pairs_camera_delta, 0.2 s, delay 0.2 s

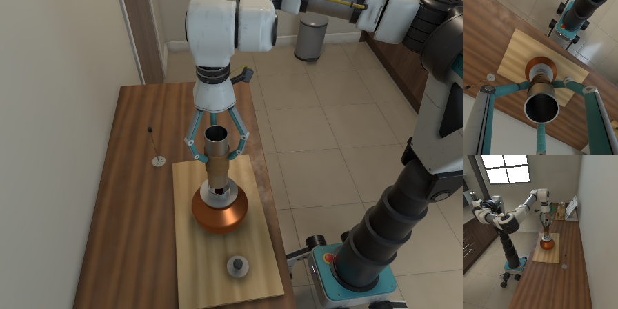R -35 -8 709, -1 66 75, 14 74 -65, 50, tips 0 -31 199, 28 16 200, -27 16 199. Base. Camera 822, 0 -65 -76

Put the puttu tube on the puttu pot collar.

position x=+1 y=+3 z=+4 rotation rx=+0.0 ry=+0.5 rz=-0.5 grip=-15 thumb thumb_x=+0 thumb_y=+20 thumb_z=-5 index index_x=-27 index_y=-17 index_z=-10 middle middle_x=+25 middle_y=-16 middle_z=-9 | base forward=+0 left=+0 turn_left=+0.0
